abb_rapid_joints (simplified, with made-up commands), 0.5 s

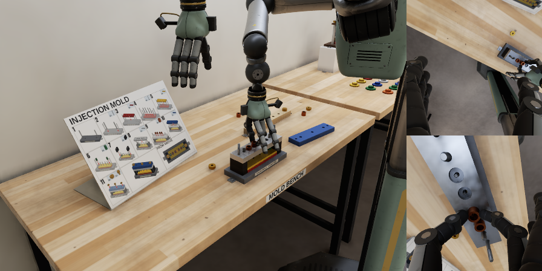R joints 88 -3 -110 104 -68 -7 57, 350 89 109, -1 5 -100, -76 65 4, 15, tips 0 -18 145, 23 88 140, 0 15 147, -23 88 139. L joints -15 136 23 119 -65 38 -126, 438 350 413, 0 0 -100, 0 -100 0, 126, tips 0 76 145, 23 -74 147, 0 -74 147, -23 -74 147. Torso joints 875. Base. Camera 92 1113 655, 36 -82 -45, -92 -38 -4
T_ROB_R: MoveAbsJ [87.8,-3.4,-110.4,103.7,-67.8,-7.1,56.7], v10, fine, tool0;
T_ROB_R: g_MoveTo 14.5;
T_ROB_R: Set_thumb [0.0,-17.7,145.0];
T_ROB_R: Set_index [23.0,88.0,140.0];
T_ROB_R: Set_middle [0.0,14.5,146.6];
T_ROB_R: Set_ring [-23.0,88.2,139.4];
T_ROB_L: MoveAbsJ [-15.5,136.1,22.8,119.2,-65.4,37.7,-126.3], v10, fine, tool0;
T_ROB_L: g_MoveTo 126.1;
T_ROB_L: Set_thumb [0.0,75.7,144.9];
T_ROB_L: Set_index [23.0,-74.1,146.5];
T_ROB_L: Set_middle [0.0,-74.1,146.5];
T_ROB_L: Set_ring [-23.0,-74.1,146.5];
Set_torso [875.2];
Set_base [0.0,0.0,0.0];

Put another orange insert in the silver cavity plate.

T_ROB_R: MoveAbsJ [87.6,-3.4,-110.6,103.4,-67.6,-7.3,56.4], v10, fine, tool0;
T_ROB_R: g_MoveTo 0.1;
T_ROB_R: Set_thumb [0.0,-13.8,143.4];
T_ROB_R: Set_index [23.0,88.3,139.8];
T_ROB_R: Set_middle [0.0,9.5,145.1];
T_ROB_R: Set_ring [-23.0,88.7,139.4];
